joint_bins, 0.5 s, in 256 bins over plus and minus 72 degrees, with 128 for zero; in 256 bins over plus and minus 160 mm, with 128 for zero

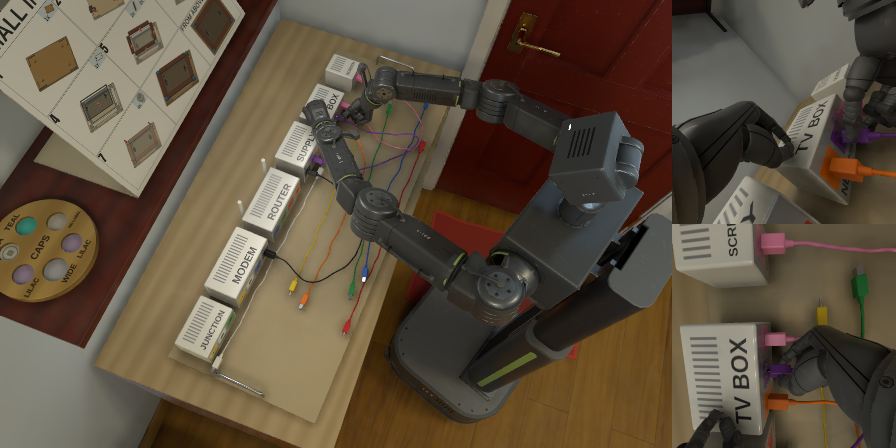R joints 65 19 -67 53 63 -63 146, 698 -98 52, 50 69 -52, -9 -56 -82, 0, tips 6 32 102, 14 51 106, 6 37 55, -9 35 49, -18 35 44. L joints 81 3 -117 41 23 -3 85, 742 -35 90, 40 -26 -88, -74 47 -48, 0, tips 14 -37 101, 13 -51 106, 5 -36 62, -8 -34 56, -18 -33 50. Torso joints 729. Base. Camera 126 672 1397, 25 -33 -91, -76 -64 3

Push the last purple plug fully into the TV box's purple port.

121 144 125 155 125 141 132 30 128 120 130 126 137 130 128 128 131 128 128 130 128 128 130 128 129 129 129 128 127 128 116 128 128 128 128 128 128 128 128 128 128 128 128 128 128 128 128 128 128 128
